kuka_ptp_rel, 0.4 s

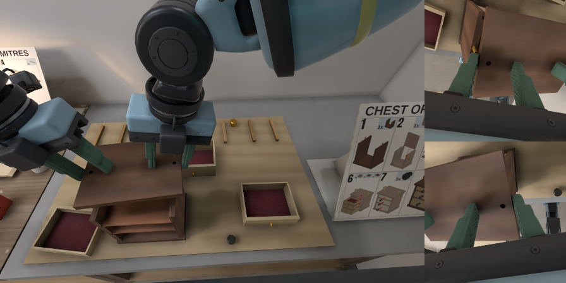R joints 153 8 -113 107 127 -54 79, 383 62 236, -1 22 -98, 6 -97 -22, 46. L joints 130 62 -89 131 -71 79 -106, 371 192 238, 2 -30 -95, 7 -95 30, 43. Torso joints 418. Base. Head -3 50. Camera 185 -4 520, 64 -3 -77, -5 -100 0

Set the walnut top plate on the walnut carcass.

R: PTP_REL {A1 -2.10, A2 -2.04, A3 0.20, A4 1.83, A5 -5.66, A6 2.30, A7 8.71}
R: GRIP(41.8)
L: PTP_REL {A1 -2.66, A2 2.36, A3 -1.27, A4 0.80, A5 -1.45, A6 -1.02, A7 -5.21}
L: GRIP(39.8)
SET_torso({t1 0.9})
